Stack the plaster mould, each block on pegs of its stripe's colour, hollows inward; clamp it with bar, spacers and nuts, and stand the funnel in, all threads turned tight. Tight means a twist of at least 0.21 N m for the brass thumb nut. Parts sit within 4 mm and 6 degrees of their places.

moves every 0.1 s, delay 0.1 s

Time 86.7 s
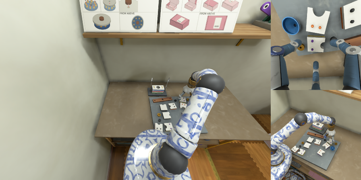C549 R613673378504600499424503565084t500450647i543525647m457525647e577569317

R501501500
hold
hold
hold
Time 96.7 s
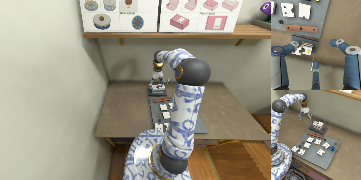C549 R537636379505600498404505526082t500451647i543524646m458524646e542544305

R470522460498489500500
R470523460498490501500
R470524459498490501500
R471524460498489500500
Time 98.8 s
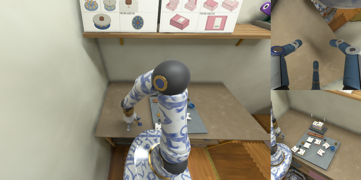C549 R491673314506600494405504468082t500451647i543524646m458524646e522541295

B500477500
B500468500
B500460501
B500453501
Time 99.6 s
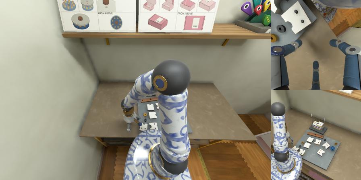C549 R491673314506600494405504468082t500451647i543524646m458524646e519541295

B500442500
B501445500
B501449500
B500455501
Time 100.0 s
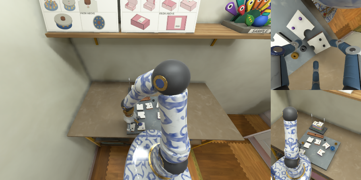C549 R490673314506600494405504468082t500451647i543524646m458524646e519541295

B500461501
B500468500
B500477500
B500487500
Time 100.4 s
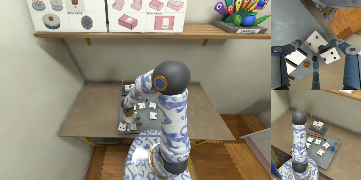C549 R490673314506600494405504468082t500451647i543524646m458524646e520541295

hold
hold
hold
hold
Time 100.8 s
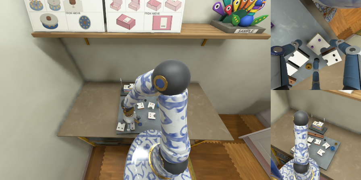C549 R491673314506600494405504468082t500451647i543524646m458524646e522540295

hold
R500508500
R500516499
R500520499
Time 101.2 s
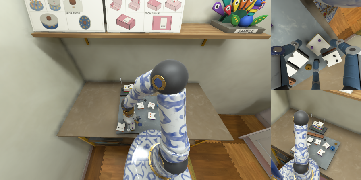C549 R490675314506600494405504468082t500451647i543524646m458524646e521541296

R499519499
R499517500
R500514500
R501508500
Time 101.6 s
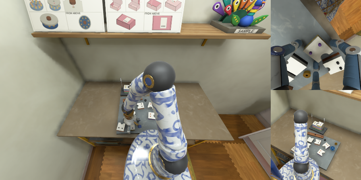C549 R490683314506600494405504468082t500451647i543524646m458524646e516546302

hold
Rm499501501
Rt500503500i497499500m502498501
Rt500508500i493496500m507496501
Rt500501500i498499500m501499501
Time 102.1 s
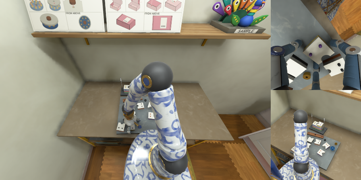C549 R490684314506600495405504468081t500451647i542524646m459524646e515547303

Rt500504499i494497499m507496499
Rt500507499i491495499m512493499
Ri491495499
Rt500506499i492495499m510494499
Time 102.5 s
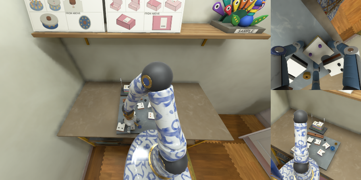C549 R490684314506600495405504468069t500458646i536521646m462522646e515547303

Rt500504500i492497499m510495499
Rt500502500
hold
R501500499
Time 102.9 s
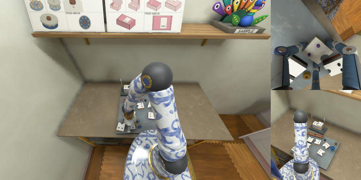C549 R490684314506600495405504468063t500464646i536518646m463520646e515547303

R501495499
R501488500
R500481500
R500476500
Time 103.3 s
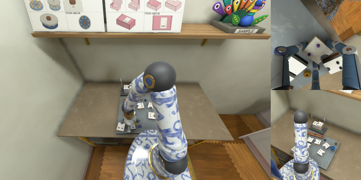C549 R490681314506600494405504468062t500463646i536518646m464519646e516545302

R500479500
R500485500
R500493500m509498498
R500497500
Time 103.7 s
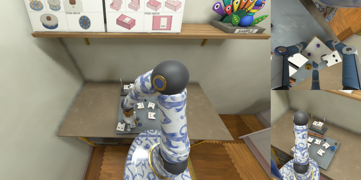C549 R490673314506600494405504468062t500463646i536518646m464519646e521541296

hold
Ri492498498
R500499501500501500500
R499496508500508500500
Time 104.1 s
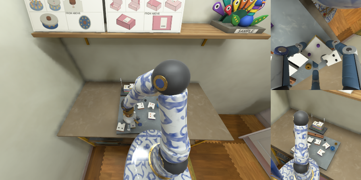C549 R490673314506600494405504468062t500463646i536517646m464519646e522541295

R499491517501517500500
R498488523502524500500
R498486526503527500500
R498485527503528499500
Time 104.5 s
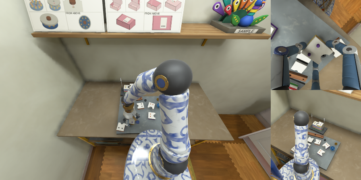C549 R490669322505600494400504494062t500463646i536517646m464519646e523540295

R498484528502528499500
R497485527502529500500
R498485527502529500500
R498485528502529500500
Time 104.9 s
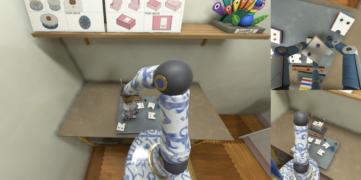C549 R488663333504600496407505536062t500463646i536517646m464519646e523540295

R497485528502528500500m509499499
R497485528502528500500
R498484527502529500500
R498485528502529501500i492499499m509498498
